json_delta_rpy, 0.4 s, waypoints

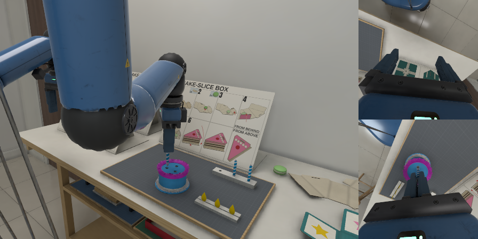R 409 -171 134, 0 0 -100, 84 54 0, 8. L 393 211 187, 0 0 -100, 0 100 0, 94. Base. Camera -149 -434 413, 88 37 -30, 40 -92 4

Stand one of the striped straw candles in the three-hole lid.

{"right": {"position": {"x": -1.1, "y": 1.5, "z": -12.6}}, "left": {"position": {"x": -0.1, "y": 0.0, "z": 0.0}}, "base": {"forward": 0.1, "left": 0.0, "turn_left": 0.0}}
